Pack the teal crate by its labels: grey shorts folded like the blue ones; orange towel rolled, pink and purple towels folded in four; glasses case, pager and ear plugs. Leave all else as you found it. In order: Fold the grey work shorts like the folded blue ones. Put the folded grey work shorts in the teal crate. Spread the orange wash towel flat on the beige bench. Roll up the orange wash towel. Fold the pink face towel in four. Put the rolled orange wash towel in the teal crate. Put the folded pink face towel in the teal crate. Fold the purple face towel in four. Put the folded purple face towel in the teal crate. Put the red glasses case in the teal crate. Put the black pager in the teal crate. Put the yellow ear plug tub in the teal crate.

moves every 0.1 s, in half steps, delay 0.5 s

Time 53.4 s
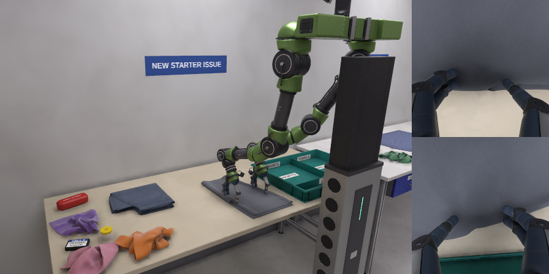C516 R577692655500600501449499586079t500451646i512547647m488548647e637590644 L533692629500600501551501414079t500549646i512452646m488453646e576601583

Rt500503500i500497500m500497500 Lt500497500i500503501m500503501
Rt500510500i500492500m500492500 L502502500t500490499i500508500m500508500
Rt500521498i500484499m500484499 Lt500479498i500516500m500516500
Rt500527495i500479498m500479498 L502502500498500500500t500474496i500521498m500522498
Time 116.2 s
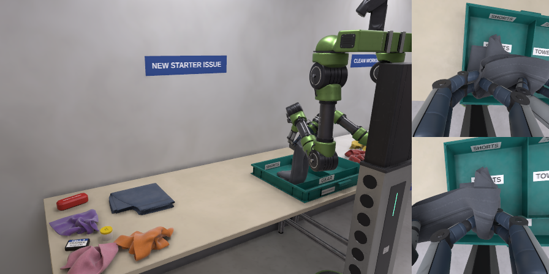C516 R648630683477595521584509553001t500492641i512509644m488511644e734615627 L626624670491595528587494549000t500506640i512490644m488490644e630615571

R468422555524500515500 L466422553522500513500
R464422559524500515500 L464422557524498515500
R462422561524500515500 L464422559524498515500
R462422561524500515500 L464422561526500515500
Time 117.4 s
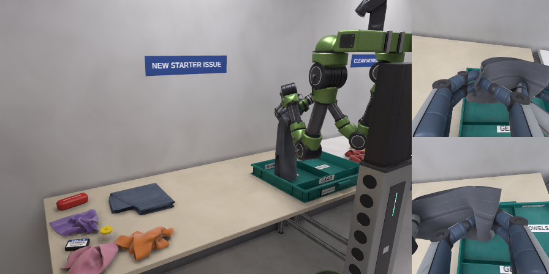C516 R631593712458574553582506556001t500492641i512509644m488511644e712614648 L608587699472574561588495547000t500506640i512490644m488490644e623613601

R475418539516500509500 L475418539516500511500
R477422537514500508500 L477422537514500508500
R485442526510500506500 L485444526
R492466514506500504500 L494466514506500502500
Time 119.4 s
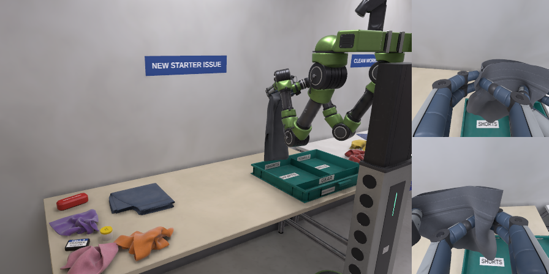C516 R620566730450555567582505557001t500492641i512509644m488511644e696606666 L597559716463556575589496546000t500506640i512490644m488490644e615603625

B501515500
B502523500
B502530500
B502536501
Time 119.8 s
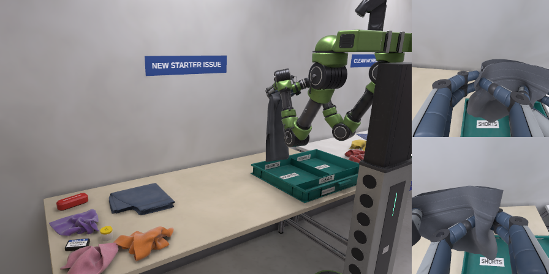C516 R620566730450555566582505557001t500492641i512509644m488511644e696606666 L597560716463556575589496546000t500506640i512490644m488490644e615603624

B502542501
B503547500
B503552500
B504556500
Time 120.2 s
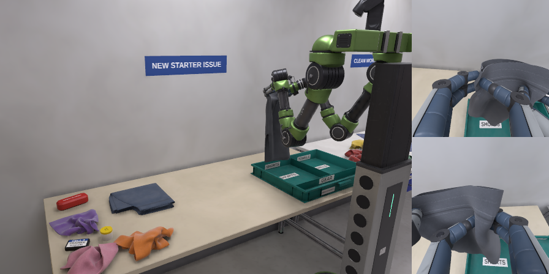C516 R614566727450555566582505557001t500492641i512509644m488511644e690606663 L591559713463556575589497546000t500506640i512490644m488490644e609603622

B504560500
R496498496 B504563501
B504565501
B504566501
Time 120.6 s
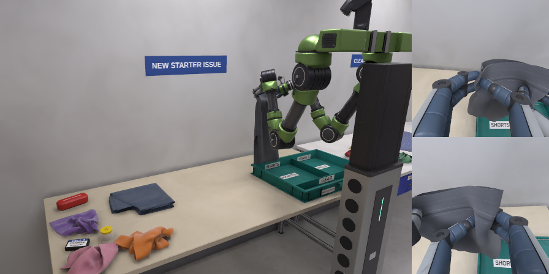C516 R596566717450555566582505558001t500492641i512509644m488511644e674606655 L573559704463556575588496546000t500506640i512490644m488490644e593603613

B504567500
B504567500
B504565501
B503563501
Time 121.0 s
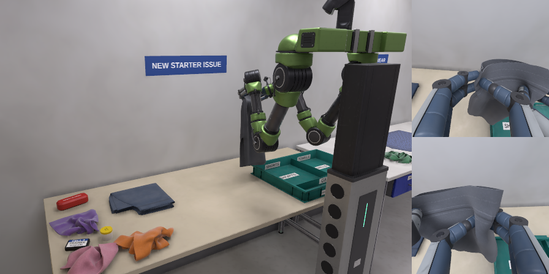C516 R571566705450555566582505558001t500492641i512509644m488511644e651606643 L549560692463556574588496547000t500506640i512490644m488490644e570603601

B503561500
B504557500
B504553501
B503548501
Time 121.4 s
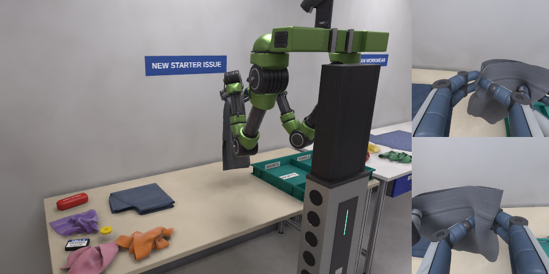C516 R545566691450555566581505558001t500492641i512509644m488511644e624606629 L522559678463556575588496547000t500506640i512490644m488490644e543603588

B502543500
B502536500
B502530500
B502524500
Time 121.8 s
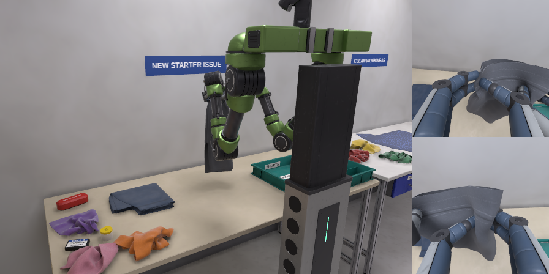C516 R521566679450555566581505558001t500492641i512509644m488511644e600606617 L498559665463556575588496547000t500506640i512490644m488490644e519603575

B501517500
B500509500
hold
hold
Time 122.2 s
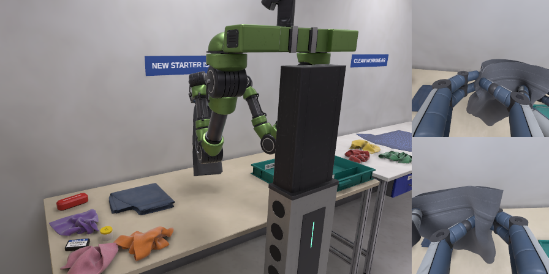C516 R504566670450555566581505558001t500492641i512509644m488511644e583606608 L482560656463556574588496547000t500506640i512490644m488490644e502603566

hold
hold
hold
hold
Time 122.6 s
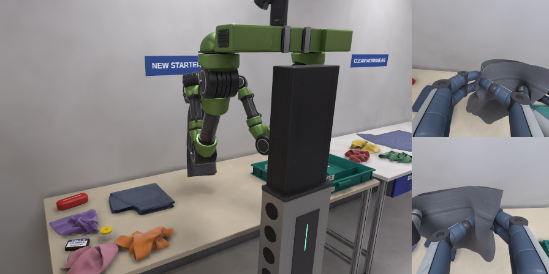C516 R499566667450555566581505558001t500492641i512509644m488511644e576606604 L476560654463556574588496547000t500506640i512490644m488490644e495603562

hold
hold
hold
R491510520498500498500 L491510520498500498500
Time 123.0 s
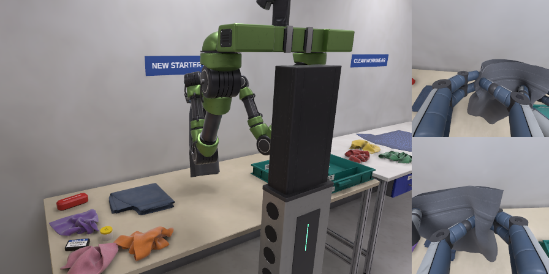C516 R500566668449555566581505558001t500492641i512509644m488511644e576606604 L477559654463556574588496547000t500506640i512490644m488490644e495603562

R477522541494500498500 L479522541496500498500
R466532559492500496500 L466532559494500496500
R462536565492500496500 L462536565492500496500
R462538567492500496500 L462538565492500496500
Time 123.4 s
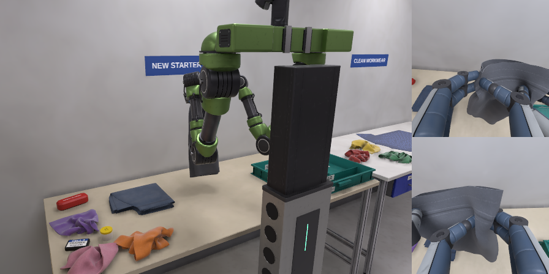C516 R499566668449555566581505558001t500492641i512509644m488511644e576606604 L477559654463556574588496547000t500506640i512490644m488490644e495603562

R464536565492500496500 L464538565492500496500
R464536563492500496500 L466536563492500496500
R468536557492500496500 L468536559492500496500
R483542533490500494500 L483540533492500494500
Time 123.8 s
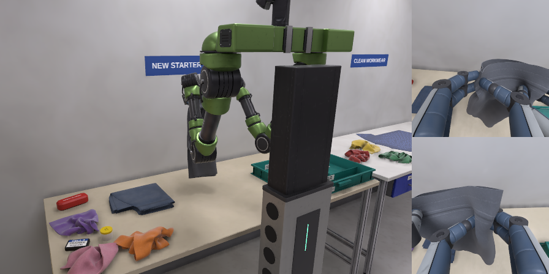C516 R495571676451559564582505558001t500492641i512509644m488511644e574604608 L472564662464559573588496547000t500506640i512490644m488490644e493601565

R498546504488500494500 L498546504490500494500
R511550480488500492500 L511550480488500492500
R519550469488500492500 L517550471486500492500
R521550467486500492500 L521552467486500492500
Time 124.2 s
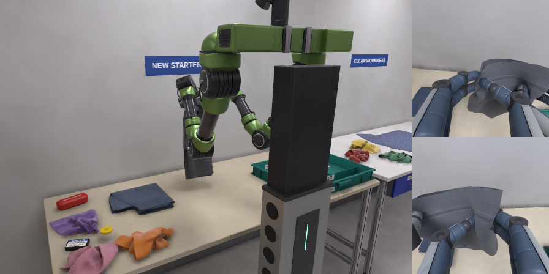C516 R489576685452563562582506557001t500492641i512509644m488511644e572602612 L467570672465563570588496547000t500506640i512490644m488490644e491599568

R521552467486500492500 L521554467486500492500
R523554463486500492500 L523554463486500492500
R525552457486500492500 L525554457486500492500
R530550453486500492500 L530550453486500492500
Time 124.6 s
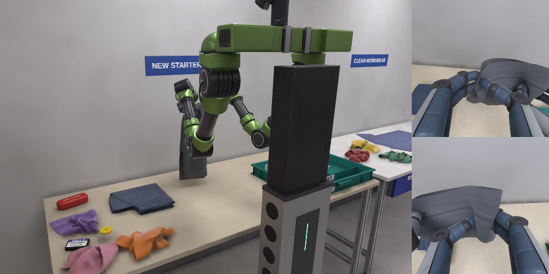C516 R489585687455568558582506557001t500492641i512509644m488511644e571601613 L466578673468568566588495548000t500506640i512490644m488490644e491599569

R532550451486500492500 L532550449486500492500
R532550449486500492500 L532550449486500492500
R532550449486500492500 L532550449486500492500
R530550449486500492500 L532552449486500492500
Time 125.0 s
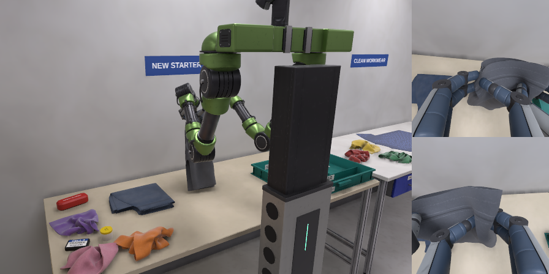C516 R492593681458574552582507557001t500492641i512509644m488511644e574604609 L470587668471574560588495548000t500506640i512490644m488490644e492602564

R530552449486500492500 L532552449486500492500
R532552449486500492500 L530552449486500492500
R532552449486500492500 L530552449486500492500
R532552449486500492500 L530550449486500492500
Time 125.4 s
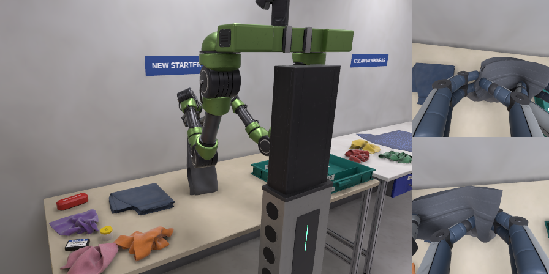C516 R497602674462580547583507556001t500492641i512509644m488511644e579607604 L475595660475580555587495548000t500506640i512490644m488490644e495605558

R530552449486500492500 L532550451486500492500
R530550451486500492500 L532552451486500492500
R530550451486500492500 L532552451486500492500
R532550449486500492500 L530552449486500492500
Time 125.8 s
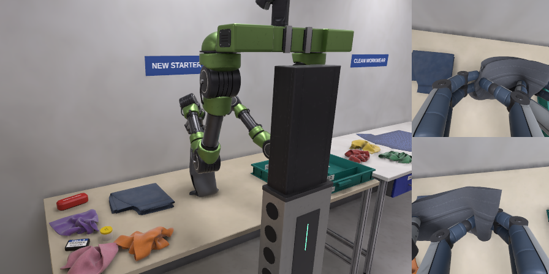C516 R502611666465585540583507555001t500492641i512509644m488511644e583610598 L479604652478585548587494549000t500506640i512490644m488490644e498609551

R532552449486500492500 L530552449486500492500
R532554449486500492500 L532554447486500492500
R530552451486500492500 L530552451486500492500
R521536465 L523538463
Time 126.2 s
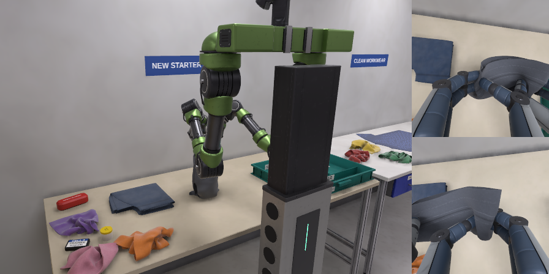C516 R506619658469589534583508555001t500492641i512509644m488511644e588613592 L484613644482589542587494549000t500506640i512490644m488490644e501611544

R513520478
hold
R502502496498500500500
hold
